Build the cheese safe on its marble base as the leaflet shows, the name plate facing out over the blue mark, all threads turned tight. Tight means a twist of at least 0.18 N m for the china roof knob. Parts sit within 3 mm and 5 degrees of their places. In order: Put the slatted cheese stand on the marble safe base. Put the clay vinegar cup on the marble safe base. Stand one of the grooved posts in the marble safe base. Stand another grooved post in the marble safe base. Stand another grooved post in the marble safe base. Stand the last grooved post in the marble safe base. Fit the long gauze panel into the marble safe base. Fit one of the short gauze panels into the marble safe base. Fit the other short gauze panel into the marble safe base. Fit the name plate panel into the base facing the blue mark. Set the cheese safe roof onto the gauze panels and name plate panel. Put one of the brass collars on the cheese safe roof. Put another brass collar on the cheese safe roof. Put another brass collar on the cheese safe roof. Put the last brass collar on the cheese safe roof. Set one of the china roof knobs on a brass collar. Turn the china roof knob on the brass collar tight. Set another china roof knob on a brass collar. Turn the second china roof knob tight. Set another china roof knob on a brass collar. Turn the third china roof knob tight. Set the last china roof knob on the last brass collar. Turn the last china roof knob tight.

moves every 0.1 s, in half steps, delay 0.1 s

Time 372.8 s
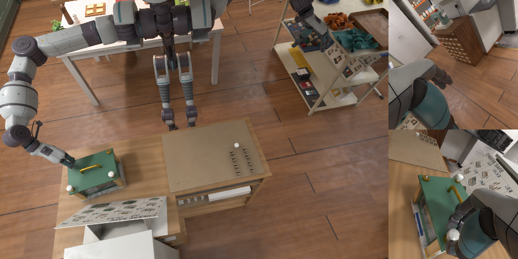C559 R332759367498600502586502449018t520538653i534576655m509577654e293680482 L647703496500600500404500528119t522514652i530370654m506370654e592645617

R501498502497570499500
R501498502497566499500
R501498502496564502500
R501498502496562502500
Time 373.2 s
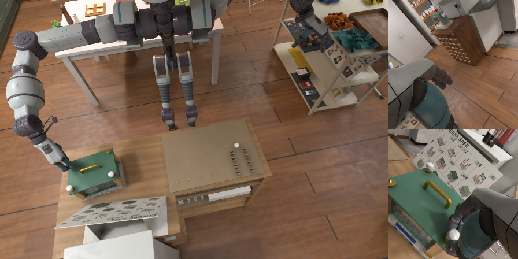C559 R332759367500600502551502414018t520538653i534576655m509577654e290681494 L647703496500600500404500528119t522514652i530370654m506370654e592645617

R501498502498560501500
R501498502498562501500
R501498502499564503500t505513497
R501498502499564503500
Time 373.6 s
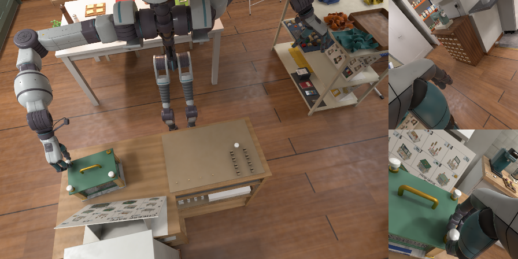C559 R332759367500600501508501400018t520538653i534576655m509577654e289682498 L647703496500600500404500528119t522514652i530370654m506370654e592645617

R502498499499568503500
R502498499501578502500e509488458
R502498499501586502500
R502498499501598502500
